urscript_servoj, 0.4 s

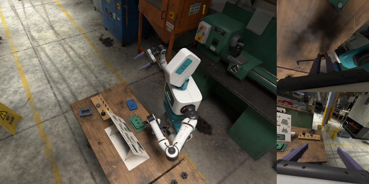R joints -10 61 81 143 -85 101 14, 331 -399 1216, 86 7 -51, 16 -98 14, 128. L joints 79 49 -91 129 -77 101 59, 220 209 919, -43 16 -89, -39 -92 3, 19. Torso joints 382. Base. Camera 621 892 2310, -16 -65 -75, -98 19 4
servoj([-0.1801, 1.0725, 1.4212, 2.4881, -1.4762, 1.7681, 0.2480]) # right
rq_move(0) # right
servoj([1.3839, 0.8521, -1.5877, 2.2599, -1.3436, 1.7570, 1.0324]) # left
rq_move(218) # left
set_torso([0.382])
set_base([0.000, 0.000, 0.0000])

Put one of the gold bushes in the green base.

servoj([1.3871, 0.9654, -1.3940, 2.3329, -1.4209, 1.5167, 0.7170]) # left
rq_move(255) # left
